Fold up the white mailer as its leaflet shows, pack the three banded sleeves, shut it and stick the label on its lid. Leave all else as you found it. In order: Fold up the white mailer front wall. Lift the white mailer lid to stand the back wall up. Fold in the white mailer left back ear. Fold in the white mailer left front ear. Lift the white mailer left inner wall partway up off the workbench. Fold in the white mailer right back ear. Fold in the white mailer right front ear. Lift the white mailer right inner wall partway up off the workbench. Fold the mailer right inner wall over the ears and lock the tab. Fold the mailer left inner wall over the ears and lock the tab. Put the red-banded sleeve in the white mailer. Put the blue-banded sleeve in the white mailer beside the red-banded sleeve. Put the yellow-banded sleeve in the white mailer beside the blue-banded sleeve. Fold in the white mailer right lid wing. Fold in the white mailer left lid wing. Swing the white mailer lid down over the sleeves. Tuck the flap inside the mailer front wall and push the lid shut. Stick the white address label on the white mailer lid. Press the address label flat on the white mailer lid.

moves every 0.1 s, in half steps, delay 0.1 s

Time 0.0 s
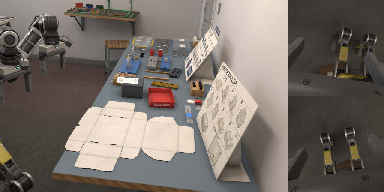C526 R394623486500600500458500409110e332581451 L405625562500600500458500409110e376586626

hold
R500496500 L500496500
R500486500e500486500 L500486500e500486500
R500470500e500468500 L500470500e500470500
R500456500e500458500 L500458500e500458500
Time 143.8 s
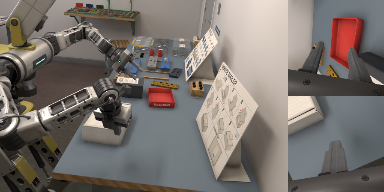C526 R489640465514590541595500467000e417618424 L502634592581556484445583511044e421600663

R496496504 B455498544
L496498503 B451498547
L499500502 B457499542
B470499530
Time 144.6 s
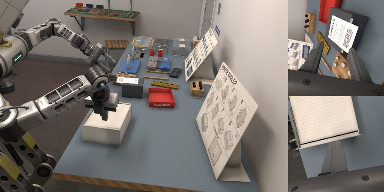C526 R475640487507590543599500484000e412618434 L467634614583556498444583502044e376600670

hold
hold
hold
L502512501500500491500
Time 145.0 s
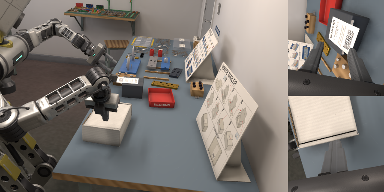C526 R475639487507590543599500484000e412618434 L468634614583556498444583502044e376600670

L503524504499498479500
L503540504499498475500
L504546502499498475500
L505550503499500479500
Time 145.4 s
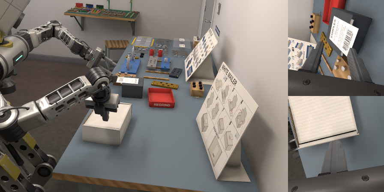C526 R475639487507590543599500484000e412618434 L468639614589546498454589501044e375603671

L508546502500500482500
L521536502499500488500
L536522500
L536508500
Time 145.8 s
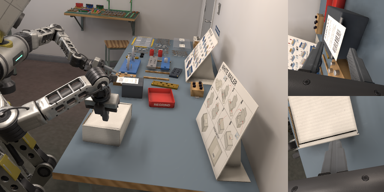C526 R475639487507590543599500484000e412618434 L470648615594535498465594500044e377608670

L527500500
L513498500
hold
L500500500
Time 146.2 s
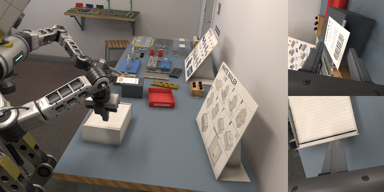C526 R475639487507590543599500484000e412618434 L476649615594534498466594500044e381608669

L500500500500500500460
L500500500500500500460
L500500500500500500470
hold
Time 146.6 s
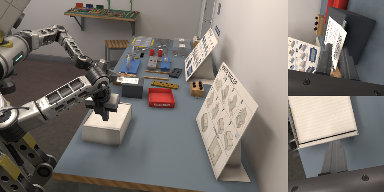C526 R475639487507590543599500484000e412618434 L476649615594534498466594500001e381608669

hold
hold
L502484501502500514500
L502466501502500528500
